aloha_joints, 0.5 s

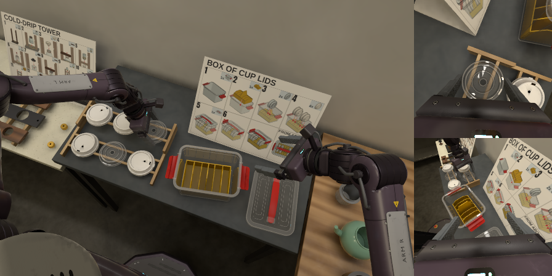R joints 60 63 -47 98 -73 18 -127, 536 -199 255, 22 67 -71, 95 -31 0, 110. L joints 97 41 -127 83 -42 18 -113, 566 203 55, 10 -30 -95, -94 -33 1, 95. Torso joints 747. Base. Camera 150 -119 944, 46 13 -88, 37 -93 6
[1.701, 0.708, -2.208, 1.447, -0.731, 0.306, -1.981, 0.86, 1.047, 1.094, -0.812, 1.716, -1.278, 0.313, -2.224, 1.00, 0.747, 0.000, 0.000, 0.000]

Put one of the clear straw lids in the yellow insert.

[1.812, 0.811, -2.113, 1.569, -0.852, 0.348, -1.793, 0.83, 0.996, 1.014, -0.793, 1.878, -1.177, 0.215, -2.056, 0.97, 0.747, 0.000, 0.000, 0.000]
